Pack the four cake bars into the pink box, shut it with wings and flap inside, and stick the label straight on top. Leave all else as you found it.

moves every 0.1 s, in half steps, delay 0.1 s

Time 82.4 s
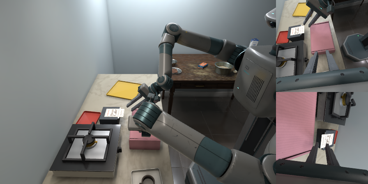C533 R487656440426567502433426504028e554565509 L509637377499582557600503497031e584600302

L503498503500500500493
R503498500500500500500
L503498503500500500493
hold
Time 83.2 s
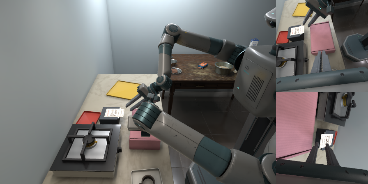C533 R486656440426567502433426501028e554565509 L509637377500582558600503497005e584599302

R460536506
R454542506 L503498503
R459538504
R469528504
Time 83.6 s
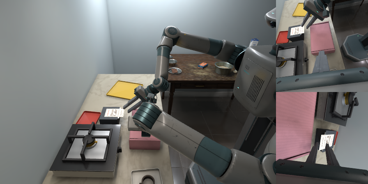C533 R480661441426567502433426501028e552569508 L509637377500582558600503497000e584600302

R479518503500500500493
R489506502
R496498501
R498492501498500501493
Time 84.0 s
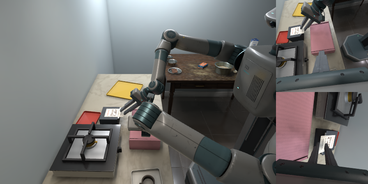C533 R476665441426567502433426501021e551573507 L509637377500582558600503497000e584599302

R501490502
R498492501498500501495
hold
R501498502500500500497
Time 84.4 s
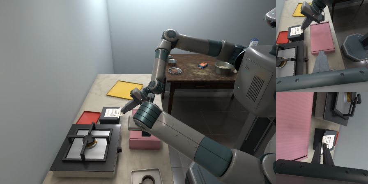C533 R476664441426567502433426502009e552573508 L509637377500582558600503497000e584599302

hold
R503498503500500500497
hold
hold
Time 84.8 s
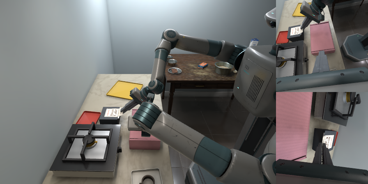C533 R475663441425566502434425501003e552573508 L509637377500582558600503497000e584599302

R507488502500500497504
R510468502
R514442501e511456504
R523416501499500498504e517440507
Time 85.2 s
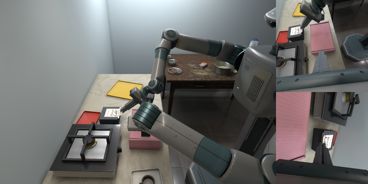C533 R475662441425566502434425501002e552572508 L508637377500582558600502497000e584600302

R521402500500500500490 L504494502498500501500
R524404497
R547424480500502503500
R572446463500502506500
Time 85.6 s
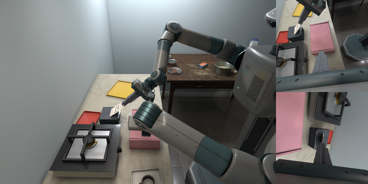C533 R478648441426567501433426501000e555561510 L509637377500582557600503497000e584599302

R600474444499502508500e502474453
R612490433501500510500e497484433
R619502430502502511500e494492417
R618508428502502511500e492502409
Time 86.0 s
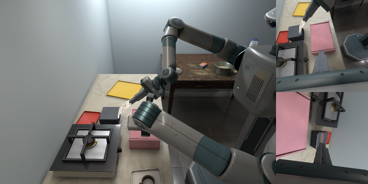C533 R492641433423564502436423502000e556555505 L509637378500582557600503496000e584599302

R618508428501502510500e494506399
R612508433501502510500e495510400 L503498503
R582506454e498508425
R547502477500500506500
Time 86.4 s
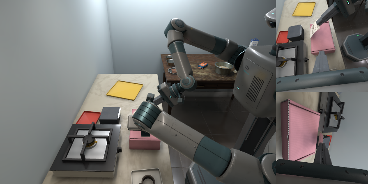C533 R511642421419559503441419502000e556555489 L509637377500582557600503496000e584599302

hold
hold
hold
hold
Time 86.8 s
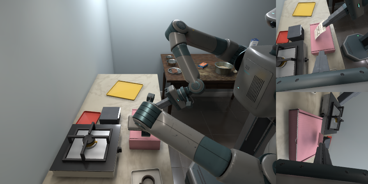C533 R517643418418557503443418502000e556555484 L509637378500582557600503496000e584599302

R501522502 L503512537496500501500
R503546503502500499500 L505528575492500499500
R507562505 L506542609487500501500
R512562505 L505546618484500500500
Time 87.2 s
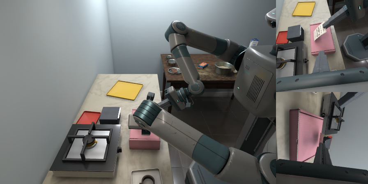C533 R517646418418557503443418502000e555558483 L509639382500583556600503497000e582600304

R518556503 L505546618484498500500
R524552500 L508546615484498500500
R521546500e491536484 L507546614486498502500
R517542501e494534481 L506552612486500502500
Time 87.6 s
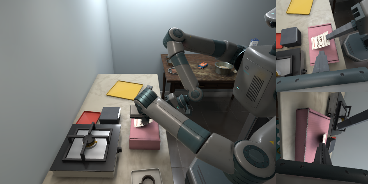C533 R519656418418558503443418501000e553566480 L509647401500587548600502497000e575601315

R510528502 L505566600
R507516502 L505582581493500501500
L505578551
L503558527
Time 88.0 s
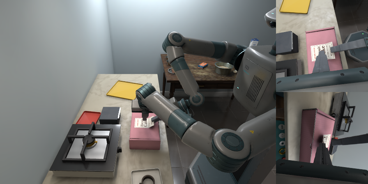C533 R520662418418557503443418501000e552570477 L510657417500591542600502497000e568604327

L504532510
L503514503
hold
hold
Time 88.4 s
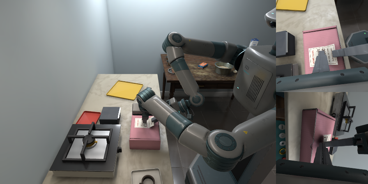C533 R521662418418557503443418501000e552570477 L510665421499591542600503497000e568608329

R501496502500500500514
hold
hold
hold
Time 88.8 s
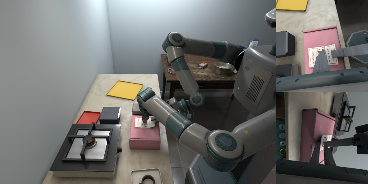C533 R521662418418557503443418501014e552570478 L510665421499591542600503497000e568608329

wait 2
R504498502
R517498501
R535496501
R564484500
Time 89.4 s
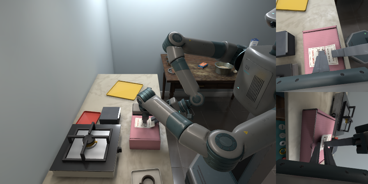C533 R521662418418557503443418501014e552570477 L510665421499591542600503497000e568608329

R585470500499500498514 L501504502500500500524
R593448503499500496500e513466481
R587432511499500493518e516446497 L501504502500500500540
R562424531500500482500 L503504500500500500523
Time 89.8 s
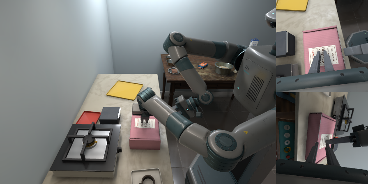C533 R533658418419558503442419502028e553568474 L510665421499591542600503497023e568608329

R538426549499500469511 L501504502500500500529
R519428564500502460500
R513430569499502456510 L503504503500500500520
R511430567497500457500
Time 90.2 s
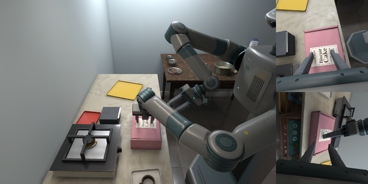C533 R541646424428569503431427502050e555556486 L510665421499591542600503497068e568608329

R509434561497500460500
R509450543498500470500 L503504503499500496500
R504472523
L504504502500500500500
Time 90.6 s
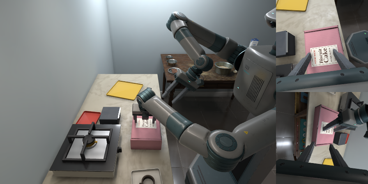C533 R542635434445583502417445503060e561548509 L510665421499591542600503497088e568608329

L503504500500500506500
L503504500501500507500
hold
hold
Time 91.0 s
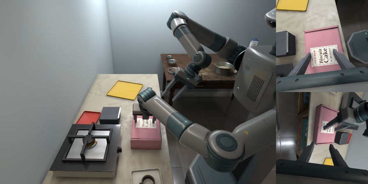C533 R543634435447585502415447503060e561547511 L510665421497591542600504497088e568608329

hold
L503486497500500497500
L502466490502500496500
L501440467505500496500
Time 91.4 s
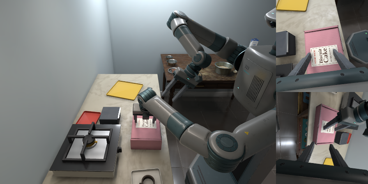C533 R542635435447585502415447503060e561547511 L510664421498591542600504497088e568608328

L501420441507502499500
L499412421508502501500
L500410412510500499500
L500412412510500499500
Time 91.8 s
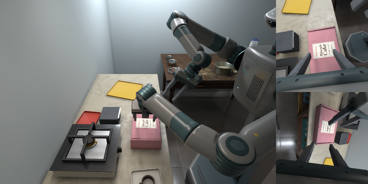C533 R543634435447585502415447503060e561547511 L509652411499589546600503497088e570603323

L500412412510500499500
L500410415510500499500
L501416419510500499500
L499438442
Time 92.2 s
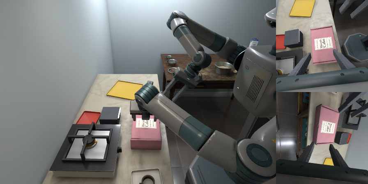C533 R542634435447585502415447503060e561547511 L509638397499586551600503497088e576599313

L502466469
hold
hold
hold
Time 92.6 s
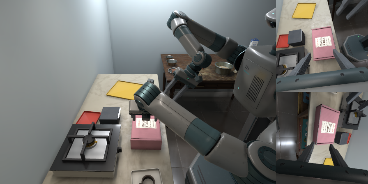C533 R542634435447585502415447503060e561547511 L509632391499585553600503497088e578596309

hold
hold
hold
hold
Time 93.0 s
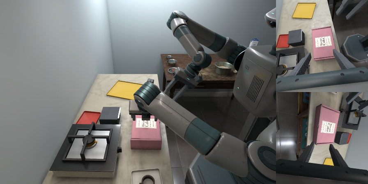C533 R542634435447585502415447503060e561547511 L509632391499585553600503497088e578596309

hold
L501498502
hold
hold
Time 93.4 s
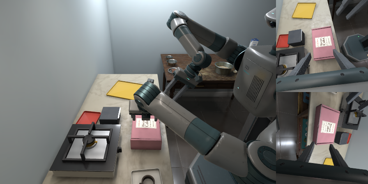C533 R542634435447585502415447503060e561547511 L509632391499585553600503497088e578596309

done
